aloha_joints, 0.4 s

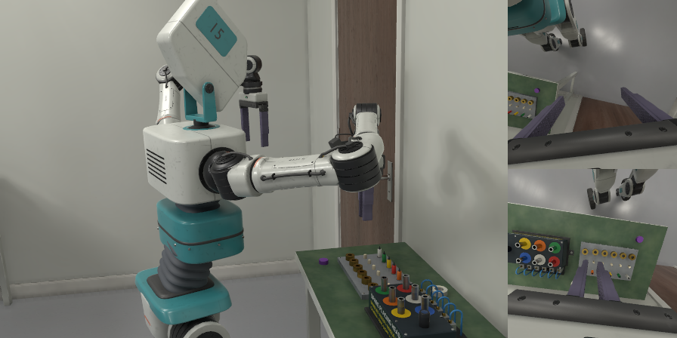R joints 109 64 -92 113 -75 101 -107, 395 -294 218, -1 1 -100, 37 93 1, 20. L joints -21 132 50 108 133 -94 46, 360 255 343, 0 0 -100, 0 100 0, 128. Torso joints 391. Base. Camera -417 -1294 652, 43 87 -23, 89 -45 -5
[-0.375, 2.308, 0.868, 1.889, 2.328, -1.647, 0.808, 1.00, 1.911, 1.115, -1.605, 1.979, -1.312, 1.756, -1.872, 0.16, 0.391, 0.000, 0.000, 0.000]

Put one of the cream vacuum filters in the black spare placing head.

[-0.376, 2.308, 0.868, 1.891, 2.327, -1.646, 0.808, 1.00, 1.882, 1.186, -1.668, 1.918, -1.395, 1.709, -1.899, 0.16, 0.391, 0.000, 0.000, 0.000]
